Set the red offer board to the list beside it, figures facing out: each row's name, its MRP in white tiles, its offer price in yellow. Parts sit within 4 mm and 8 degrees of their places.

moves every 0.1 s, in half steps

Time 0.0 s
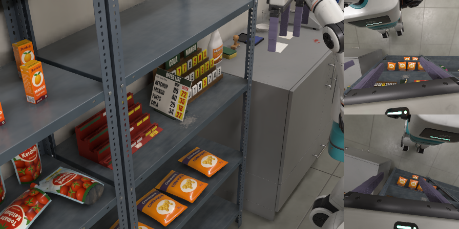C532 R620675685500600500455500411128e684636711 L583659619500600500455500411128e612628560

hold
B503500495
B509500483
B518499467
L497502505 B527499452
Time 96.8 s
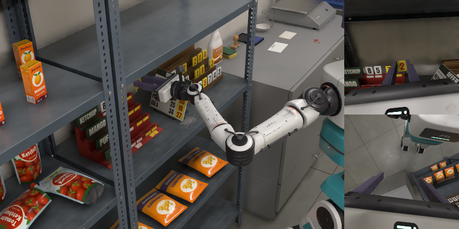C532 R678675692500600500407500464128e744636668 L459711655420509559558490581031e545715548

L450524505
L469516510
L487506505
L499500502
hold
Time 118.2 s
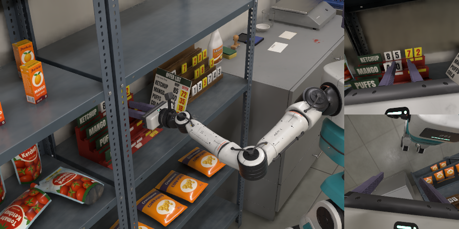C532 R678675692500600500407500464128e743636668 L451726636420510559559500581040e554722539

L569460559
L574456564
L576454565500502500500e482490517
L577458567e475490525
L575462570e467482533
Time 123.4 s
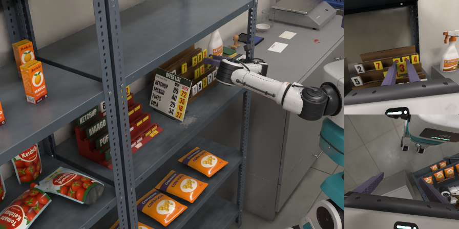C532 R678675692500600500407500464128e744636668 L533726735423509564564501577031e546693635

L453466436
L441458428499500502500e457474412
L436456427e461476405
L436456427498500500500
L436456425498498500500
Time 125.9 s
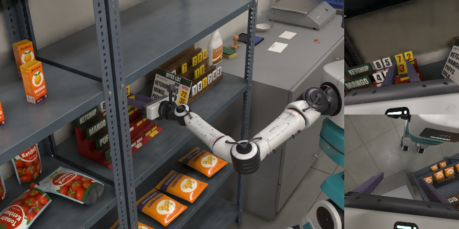C532 R678675692500600500407500464128e744636668 L451724646423509563563511577031e549720544

hold
hold
hold
L493502506
L486506512500502500500
L488508511
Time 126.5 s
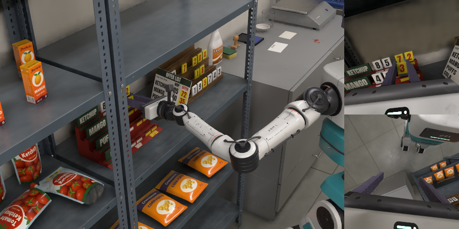C532 R678675692500600500407500464128e744636668 L450725648423509563564511576031e548720546

L491508506
L495510503
L500514502
L502510501
L503504503501500498500
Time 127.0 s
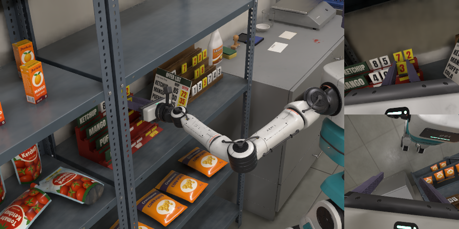C532 R678675692500600500407500464128e744636668 L449728649423509563564511576031e547721547

L500504500511500493500
L499506496517500487500
L497510497512500491500
L500510498
hold
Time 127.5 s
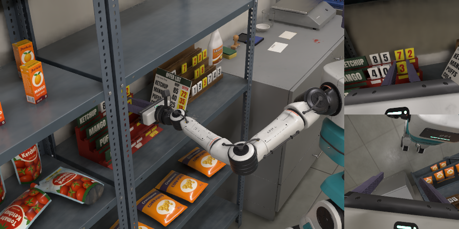C532 R678675692500600500407500464128e744636668 L448729648423509564564500577031e548724547

hold
hold
L500500500500500500510
L500500500500500500509
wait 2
L503500497
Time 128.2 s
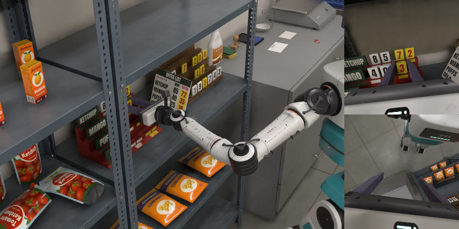C532 R678675692500600500407500464128e744636668 L448730648423508564564500577040e548724547

L517500485
L531500476
L537490482
L538480496e518504481
L547466515e510500489
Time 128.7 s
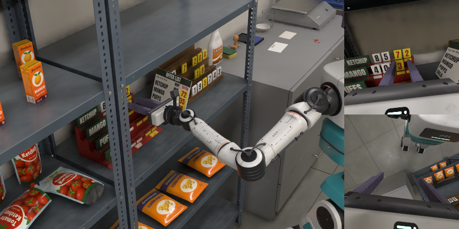C532 R678675692500600500407500464128e744636668 L457727645423509563564500577040e553725541

L557450531e501494496
L568442539500498500500
L571440546
L573448554
L575458561500498500500e467482533
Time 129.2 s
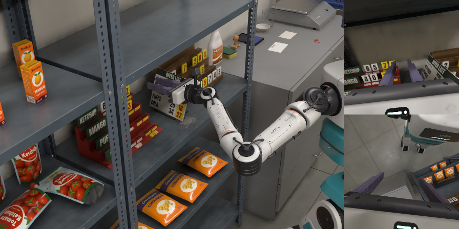C532 R678675692500600500407500464128e743636668 L477712657422509563563500578040e550721543

L575468568e459478550
L572478573500498500500e452456555
L569488575500498500500e448428565
L570498579e450418579
L570506581
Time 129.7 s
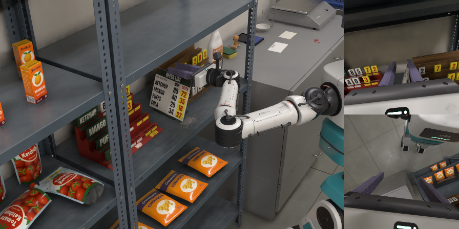C532 R678675692500600500407500464128e743636668 L497708678421508561561500579040e537706560

L570514581500498500500
L567526578
L566538572500498498500
L564552564500498498500e497480618
L560564559e503502611
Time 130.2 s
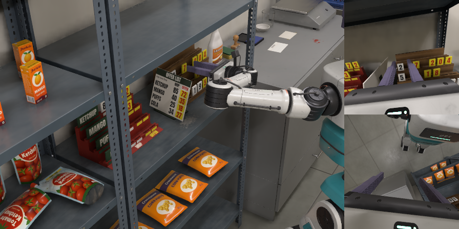C532 R678675692500600500407500464128e743636668 L516718698420509559560500580040e532692593

L557574554
L554576550500498500500
L553578548
L553574548
L546566542
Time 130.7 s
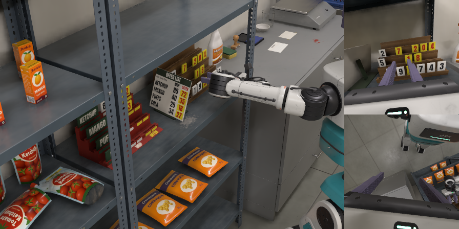C532 R678675692500600500407500464128e743636668 L531739711419508558559500581040e538699621

L536554534
L514536531e520514536
L493520529
L481508521
L479502516
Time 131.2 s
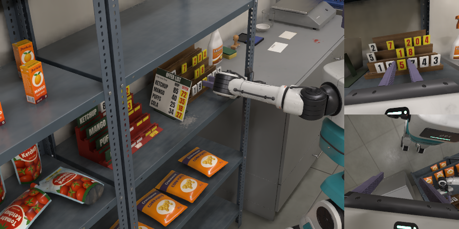C532 R678675692500600500407500464128e744636668 L531746719419509558559500581040e542703630

L486500510
L495500503
hold
hold
L498500500500498500480
hold
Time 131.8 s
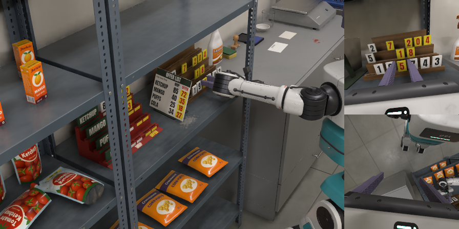C532 R678675692500600500407500464128e744636668 L530746720419509558558500581040e542703630

hold
hold
hold
hold
L500498500
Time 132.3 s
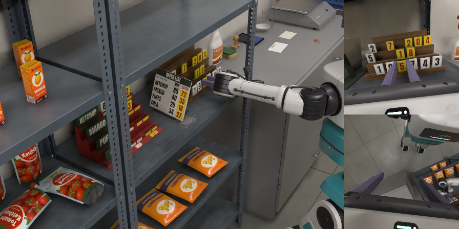C532 R678675692500600500407500464128e744636668 L530746720419509558558500581031e542703630

L500482500
L502462500
L510460491
L518470483
L513470476
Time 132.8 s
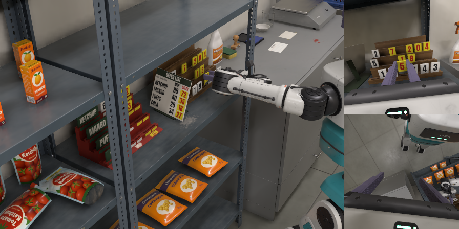C532 R678675692500600500407500464128e744636668 L532738717419509558558500581031e541700628

L501466471
L480452464502500500500
L460438456e472466429
L451430453502500500500e473464416
L448426449501500498500
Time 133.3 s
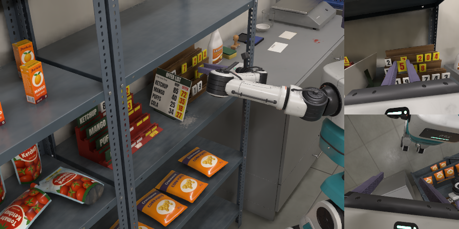C532 R678675692500600500407500464128e743636668 L524722706419509558559499581031e535692613

L446424448
L445426446502500500500
L442434441504500499500
L438442435
L435456430504498499500
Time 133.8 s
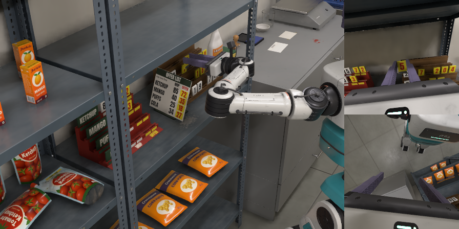C532 R678675692500600500407500464128e743636668 L507703689420509559559496581031e532694583

L432468426504498499500
L429482423504500499500
L428492421
L428502419504500499500
L428510421e543552425
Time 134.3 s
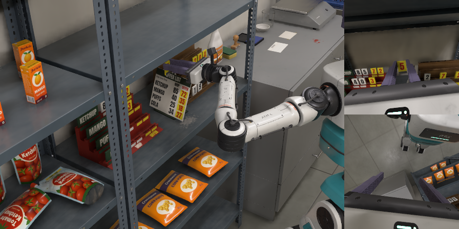C532 R678675692500600500407500464128e743636668 L487701667420509559558492581031e539707556

L430524427502500500500e544552437
L429540433503500497500e542542446
L431554441e535530460
L436564450e529522468
L443566463502500500500e520522482
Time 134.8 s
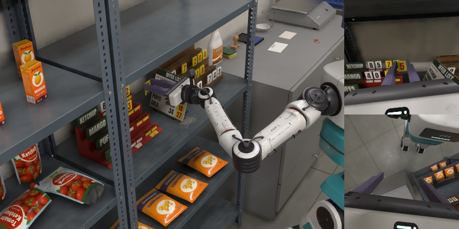C532 R678675692500600500407500464128e744636668 L469714651420509559558490581031e549718542

L449562476e509518496
L455546495e494508510
L465530507e486502518
L480512509
L495504503
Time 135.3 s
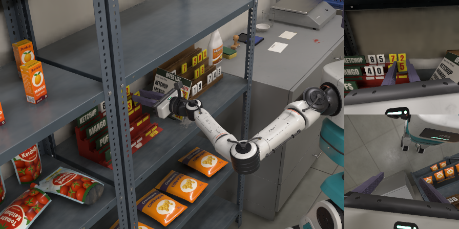C532 R678675692500600500407500464128e743636668 L459723651420508559558490581031e549720544

hold
hold
L493504504500500498500
L487508507
L488508509
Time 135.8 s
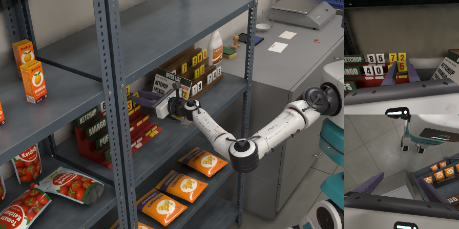C532 R678675692500600500407500464128e743636668 L458725652420509559558489581031e548720545

L491506506
L497510503
L498514500
L497510497502500500500
L497508495500500500500
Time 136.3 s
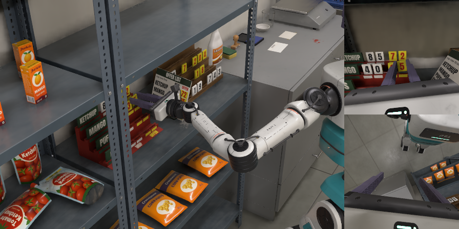C532 R678675692500600500407500464128e743636668 L457727652420509559558489580031e547720546

L502506500489500507500
L503508503482498511500
L503512503485498508500
L502510501
hold
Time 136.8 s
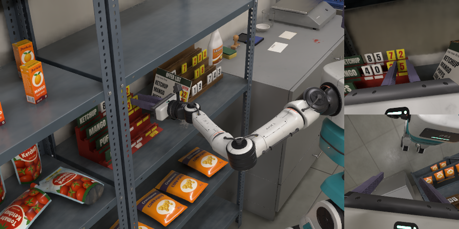C532 R678675692500600500407500464128e743636668 L457729653419509558558500581031e546719547

hold
hold
L502502500500500500510
L502502500500500500509
hold
hold
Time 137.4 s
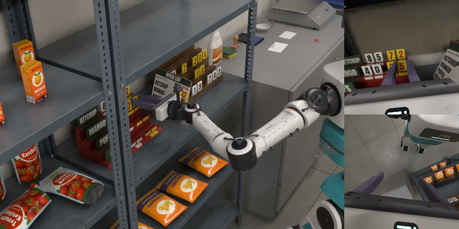C532 R678675692500600500407500464128e743636668 L457729653419509558558500581039e546719547

hold
hold
L508494498
L520488491e515508484
L534474487e517504479
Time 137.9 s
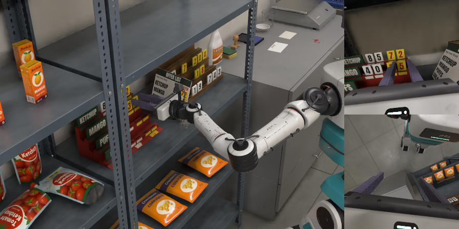C532 R678675692500600500407500464128e743636668 L460728652419509558558500581040e548720545

L544448493e514494480
L553434507
L564428523
L570438542
L571454558e468476535
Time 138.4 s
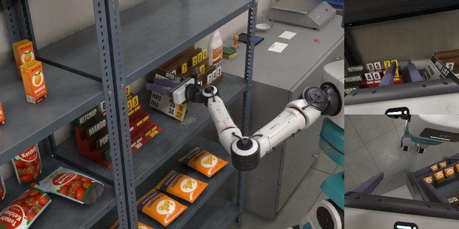C532 R678675692500600500407500464128e744636668 L476712656419509558558500581040e548716544

L568472574e457470556
L567488584e450458572
L563496587
L562498590
L559506588
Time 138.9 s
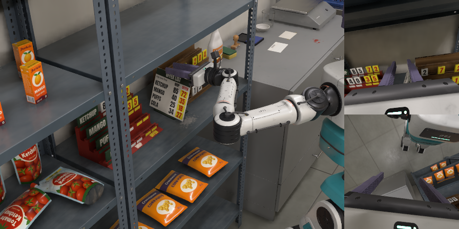C532 R678675692500600500407500464128e743636668 L494708678419509558558499581040e535703565

L555516587
L542532578
L525550568e494470590
L505564554e497496571
L489574538
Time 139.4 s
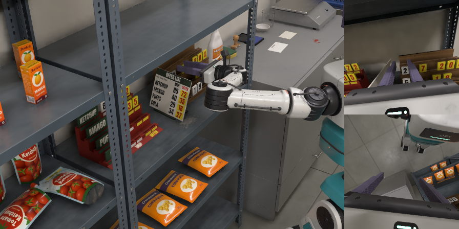C532 R678675692500600500407500464128e744636668 L503718698419509558558500582040e531693592

L478568528
L471544524
L470522522
L474506519
L483500513
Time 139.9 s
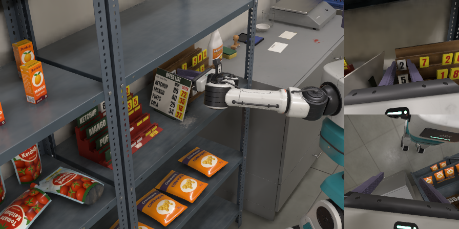C532 R678675692500600500407500464128e744636668 L496729705419509558558500581040e532696599

hold
hold
hold
L500500500500500500480
hold
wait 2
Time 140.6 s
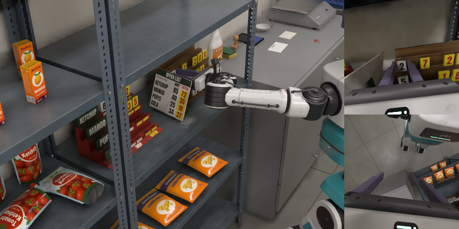C532 R678675692500600500407500464128e744636668 L495729706419509558558500581037e532696599

hold
hold
L500488500
L500470500
L505462495
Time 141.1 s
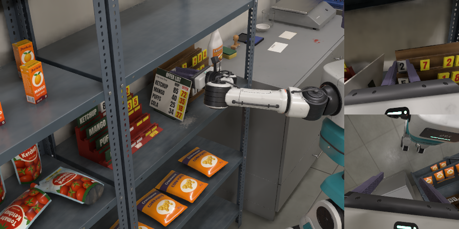C532 R678675692500600500407500464128e744636668 L495726706419509558558500581031e532695598

L515466488
L524466480
L528454472500500502500
L522438464
L513424455498500500500
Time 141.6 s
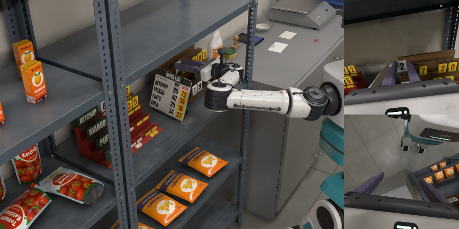C532 R678675692500600500407500464128e744636668 L501713699419509558559500581031e531694590

L500422444
L485434432499500502500
L466454422
L452474415499500502500
L443488413497500503500
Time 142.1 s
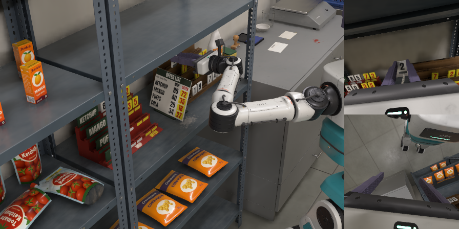C532 R678675692500600500407500464128e744636668 L495698680419509558559502581031e534700567

L439498412e538562412
L439508414499498502500e541564426
L441518414499498502500
L443528415497500503500
L443536415497500503500
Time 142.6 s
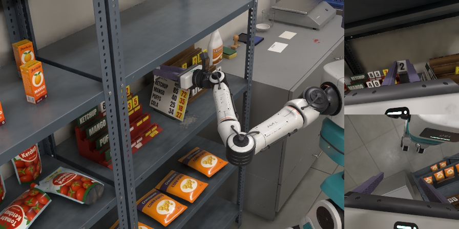C532 R678675692500600500407500464128e744636668 L478701656419509558558506581031e546716546

L446544419e552532446
L451552422498500500500e550530454
L452558423496500501500e548526461
L452558425
L454560425499498502500
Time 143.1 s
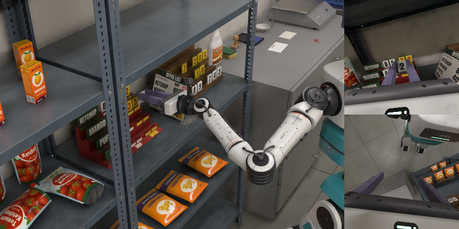C532 R678675692500600500407500464128e744636668 L464716634419509558558508581031e560723533

L454560425497498503500
L456554433
L460546446498500500500
L463538468
L466528494
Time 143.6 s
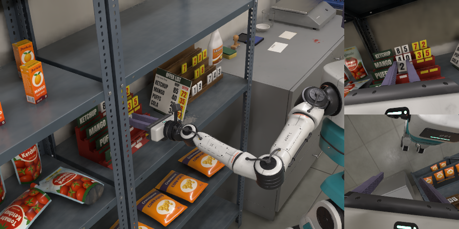C532 R678675692500600500407500464128e744636668 L453730618419508558558511581031e564724530

L473516507
hold
hold
hold
hold
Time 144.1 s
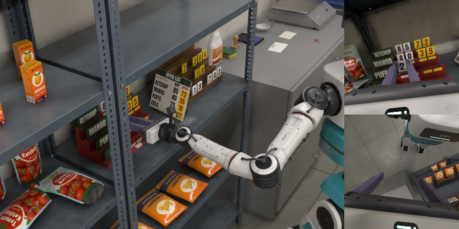C532 R678675692500600500407500464128e744636668 L449732619418509557558511581031e562725532

L493506504
L486510510
L486508510
L491508506
L497510505
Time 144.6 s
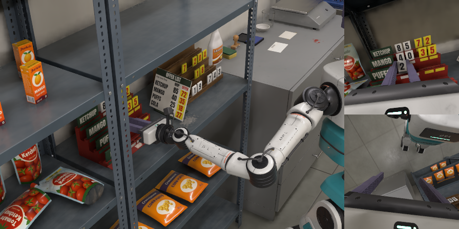C532 R678675692500600500407500464128e744636668 L447734621418509557558511581031e560726535

L500512502
L502510501
L502506501501500498500
L500506500508500492500
L497508495517500487500
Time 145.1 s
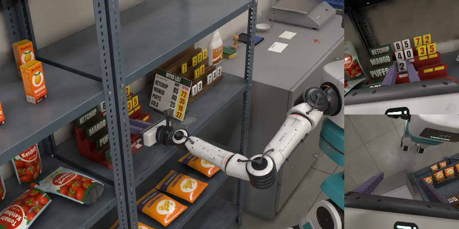C532 R678675692500600500407500464128e744636668 L447736621419509557558507581031e560727535

L497508495514500490500
L499510496
hold
hold
hold
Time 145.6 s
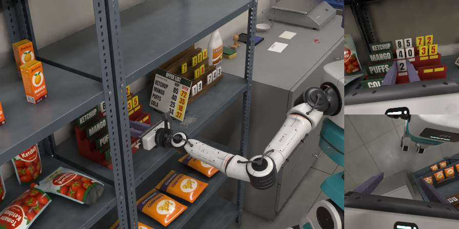C532 R678675692500600500407500464128e744636668 L446737620419509558558499581031e560728535

L500500498498500500510
L500500498498500500509
hold
hold
hold
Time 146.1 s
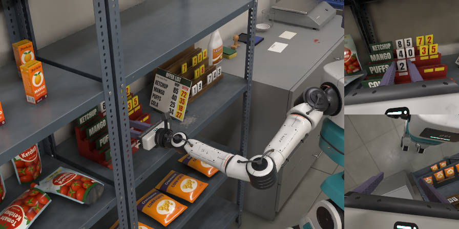C532 R678675692500600500407500464128e744636668 L446737620419509558558500581040e560728535

hold
L508498500
L522494497
L536484505
L548468525e516510492
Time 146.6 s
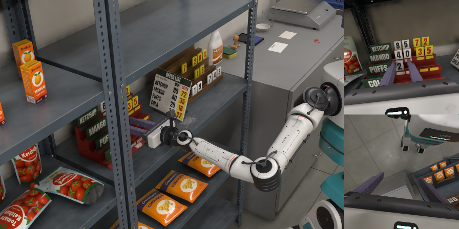C532 R678675692500600500407500464128e744636668 L452735621419509558558500581040e563728533

L556454543e512512497
L563446554e504508501
L568442557e497506505
L571442558e489500507
L571440560e479496514
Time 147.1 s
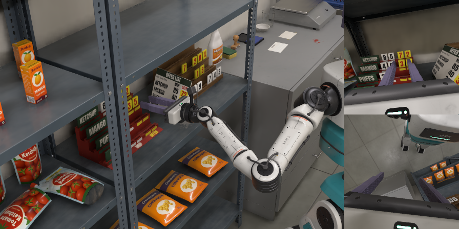C532 R678675692500600500407500464128e744636668 L471719636419509558558500582040e563730534

L571442562e470492522
L572448564e462488528
L571454569e452482537
L569464575e442470548
L568474582e434454558
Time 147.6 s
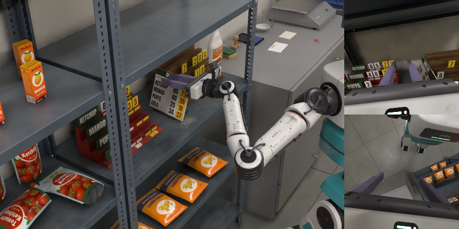C532 R678675692500600500407500464128e743636668 L490707655419509558558500581040e551726543

L567484584
L565492585
L561500588
L560512590
Re500500500 L551528586e465418614
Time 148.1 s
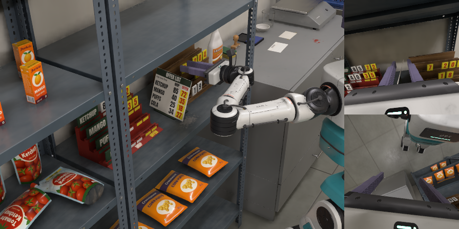C532 R678675692500600500407500464128e744636668 L508707679419508558558500581040e534701568

L538548577
L521572565
L503586551e492506568
L493594537e498518556
L486592528e500522548
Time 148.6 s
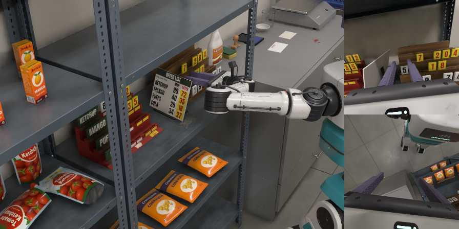C532 R678675692500600500407500464128e743636668 L510729694419508558558500582040e531696592

L481570523e499524529
L475546523e498522517
L473524523e501512510
L474508519e500502506
L483500513e500498500
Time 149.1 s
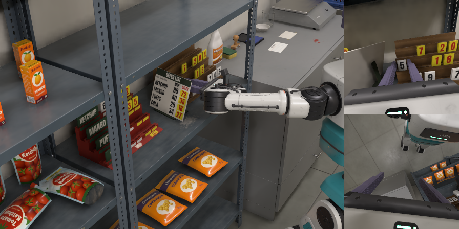C532 R678675692500600500407500464128e744636668 L503738700419509558558500581040e531701597

Le500498498
hold
hold
L500500500500500500480
hold
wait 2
